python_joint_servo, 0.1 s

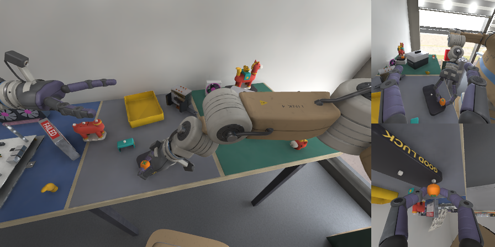R joints 96 -7 -94 96 -47 -10 16, 312 178 50, 6 64 -77, -99 10 0, 21, tips 0 -18 145, 0 19 146. L joints 17 56 29 120 -67 41 169, 352 257 265, 29 -96 -7, -95 -29 12, 126, tips 0 75 146, 0 -74 147. Torso joints 383. Base. Camera 114 18 452, 69 13 -71, 18 -98 0
right.servo_j([1.678, -0.125, -1.648, 1.673, -0.817, -0.182, 0.280])
right.gripper.move(0.021)
right.move_thumb(0.000, -0.018, 0.145)
right.move_index(0.000, 0.019, 0.146)
left.servo_j([0.291, 0.977, 0.499, 2.100, -1.168, 0.719, 2.956])
left.gripper.move(0.126)
left.move_thumb(0.000, 0.075, 0.146)
left.move_index(0.000, -0.074, 0.147)
torso.move(0.383)
base.move(0.000, 0.000, 0.000)

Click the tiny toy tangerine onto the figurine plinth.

right.servo_j([1.668, -0.122, -1.654, 1.678, -0.803, -0.198, 0.269])
right.gripper.move(0.006)
right.move_thumb(0.000, 0.006, 0.134)
right.move_index(0.000, -0.016, 0.127)
